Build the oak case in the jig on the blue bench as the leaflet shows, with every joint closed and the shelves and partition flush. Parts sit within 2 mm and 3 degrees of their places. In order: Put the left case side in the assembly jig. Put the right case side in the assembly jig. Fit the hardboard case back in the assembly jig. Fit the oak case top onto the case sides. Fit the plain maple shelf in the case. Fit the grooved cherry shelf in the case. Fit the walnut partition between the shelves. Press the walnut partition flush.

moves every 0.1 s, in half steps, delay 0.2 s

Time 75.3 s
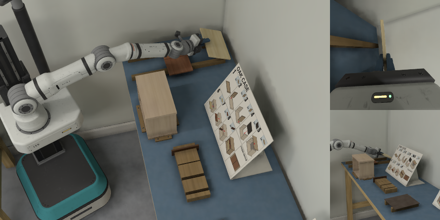C554 R537902649574535557538408507008e412851578

R436494482500498500500
R445524486500502500500
R461538491498504501500
R474528494
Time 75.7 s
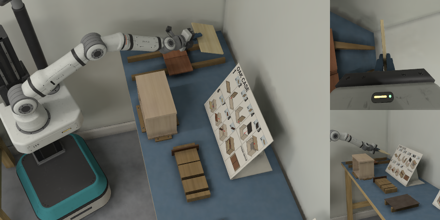C554 R525889646573534559537407507008e406830575

R484514495
R490508499
R497504499499502498500
hold
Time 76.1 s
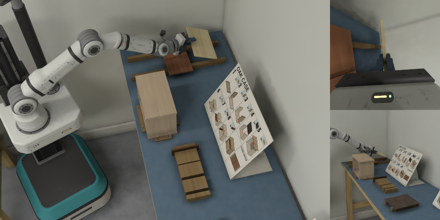C554 R519895644574535558538408507008e403826576

hold
hold
R500496500
R498484501e500486500
R498468501e500470500
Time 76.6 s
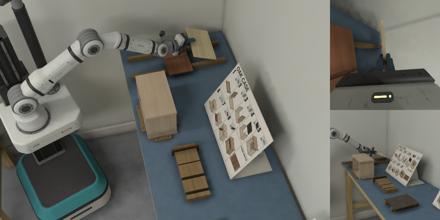C554 R518896644575535557537408507008e403826576

R499452498e499456498
R499448498e499452498
R500448500e499452498
R500452500e500456500
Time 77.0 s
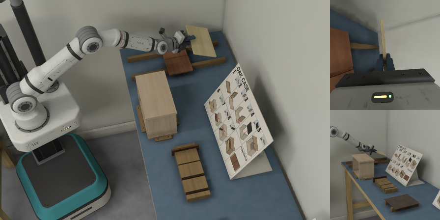C554 R518892644575535557537407507008e403821576

R500456500e502458499
R500456500e502456499
R500454500e502454499
R500452500e500454500
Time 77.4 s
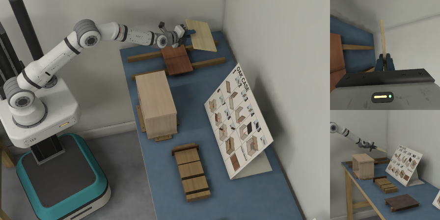C554 R518881644575535557537408507008e403812576

R500454500e500456500
R500460500e502460499
R500474500e504468500
hold
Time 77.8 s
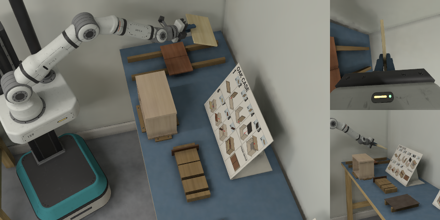C554 R518871644575535557537408507008e403802576

R499498498
hold
hold
hold
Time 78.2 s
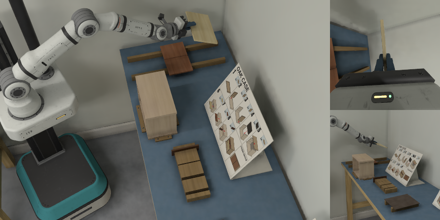C554 R518869644575535557537408507008e403798576

R482496487501496497500
R459496474503494496500
R431492456503490494500
R412490443502488492500
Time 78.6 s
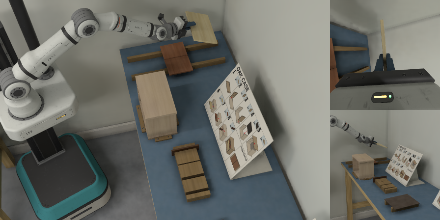C554 R517868644574534557537407508008e403797575

R400490433501486490500
R395492432503486489500
R395494432503488489500
R396494433504488486500
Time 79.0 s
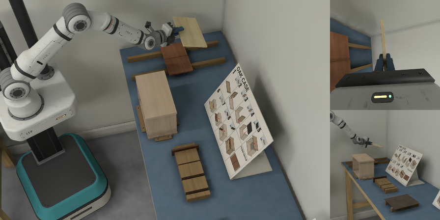C554 R503867635572530563532406508008e397784569

R397494431503488485500
R396496429503490485500
R399498427504492482500
R401500426506492481500
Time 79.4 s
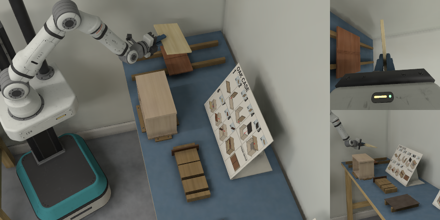C554 R482866621569523569523403509008e391774561

R404504422505492479500
R407506416505494479500
R411510411506494477500
R415514409506494477500
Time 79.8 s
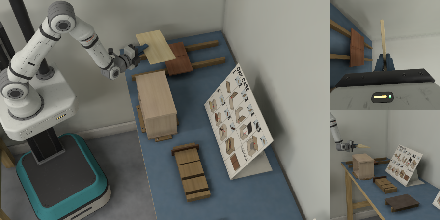C554 R458865604567511573509401507008e389771553

R420520407507494476500
R424524405507496476500
R429528402507500476500
R431532401506502477500
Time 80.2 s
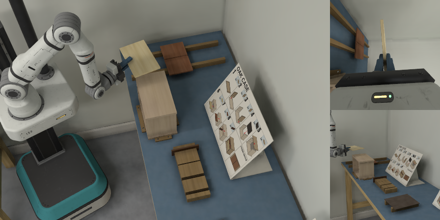C554 R443867588565500576495400505008e396776541

R433538400506504481500
R437546400506506486500
R445558402504510495500
R456572406503514505500
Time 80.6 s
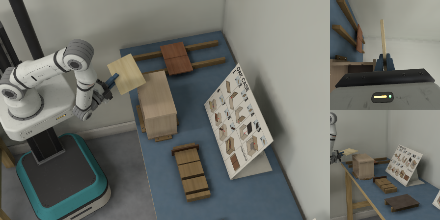C554 R428873569565487575479402501008e406791518

R477588415501516520500
R497598427502514529500
R522588447502512529500
R537568467501508522500
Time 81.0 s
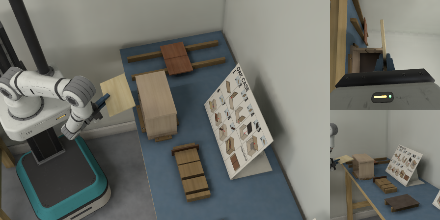C554 R418885549571484569478402500008e405809491

R540544485500506516500
R533524494499504510500
R521512498500502504500
R513506500501500502500
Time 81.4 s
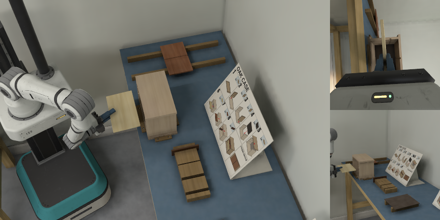C554 R423903540577498563497400500008e405816485

hold
hold
hold
R504498500
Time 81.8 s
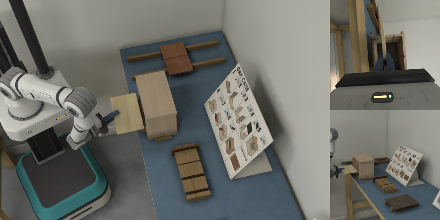C554 R426905539578500563500400500008e406816487

R510500501
R511500503500500500500
R509500504
R508498502
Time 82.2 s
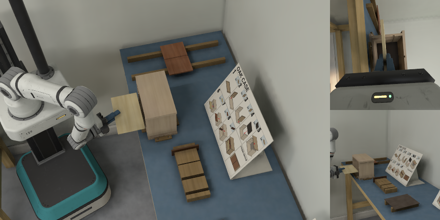C554 R428905539578500563500400500008e406816488

R508498502
R508498502
R508498502
hold
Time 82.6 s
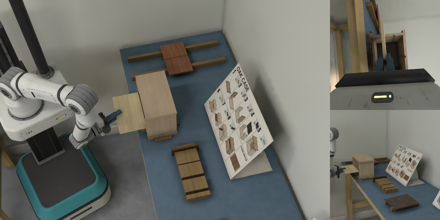C554 R430905540578500563500400500008e407815490

hold
R500500500
hold
hold
